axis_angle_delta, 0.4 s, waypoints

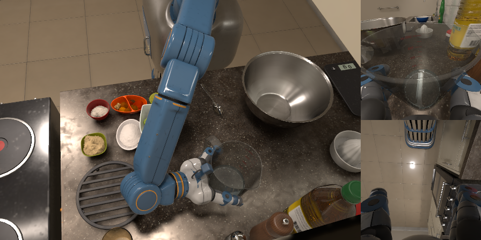R 447 30 261, 0 0 -100, 0 100 0, 115, tips 0 -72 116, 15 70 117, -15 70 117. L 92 684 81, -93 -10 -34, -11 99 0, 104, tips 0 66 118, 15 -63 117, -16 -60 118. Camera 283 901 752, -16 -50 -85, -97 22 5

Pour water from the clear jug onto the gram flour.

right position: 0.0 0.0 0.0
left position: 0.1 -0.1 0.3; gripper: 9.0; thumb: 0.0 -2.1 0.5; index: 0.0 2.4 0.2; middle: 0.1 2.3 0.1
